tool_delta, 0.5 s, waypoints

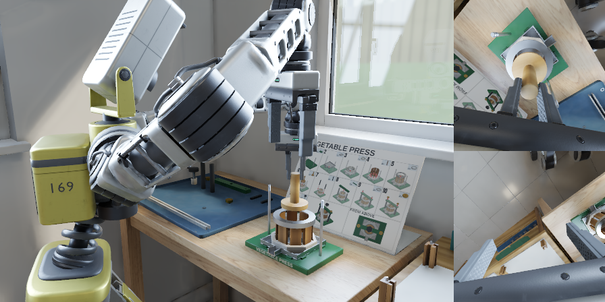R 106 131 640, 0 100 0, -29 0 96, 110. L 187 302 1011, 0 100 0, -98 0 19, 25. Base. Camera 535, 0 22 98, 100 2 0

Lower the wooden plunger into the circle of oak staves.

R500500500 L500501560500500500476 B500500500
